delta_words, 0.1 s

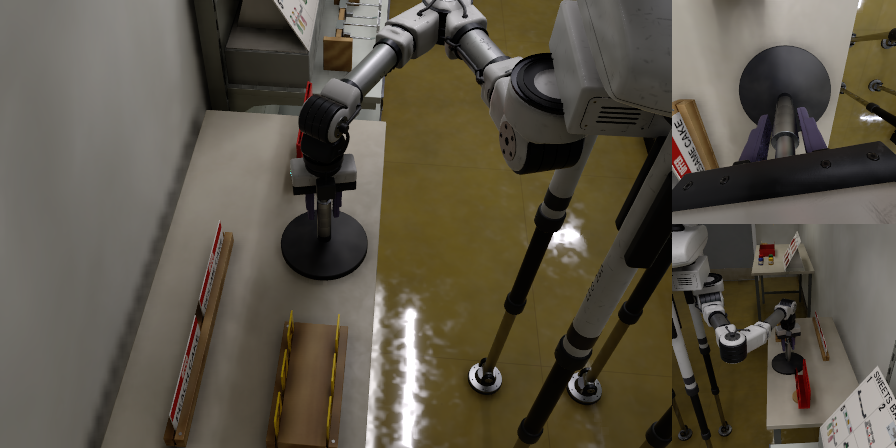R -16 983 850, 0 100 -1, 99 1 14, 35. Base. Camera 1845, 1 77 64, 100 -1 0

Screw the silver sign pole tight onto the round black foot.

R near 1 ccw 28
